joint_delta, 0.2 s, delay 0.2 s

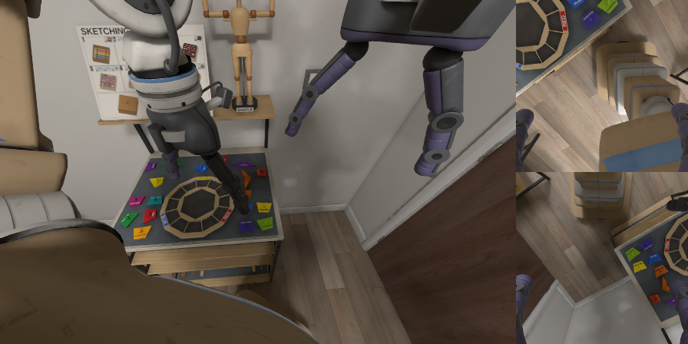R joints 150 -17 -136 55 76 99 -148, 283 24 530, 0 0 -100, 0 100 0, 126, tips 0 -74 146, 0 74 147. L joints 138 34 -74 138 -83 57 -66, 200 203 426, 0 0 -100, 0 -100 0, 126, tips 0 75 146, 0 -74 147. Torso joints 601. Base. Camera 86 41 651, 61 34 -72, 48 -88 0

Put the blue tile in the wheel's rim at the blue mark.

R500500501500499501499500 B486523368
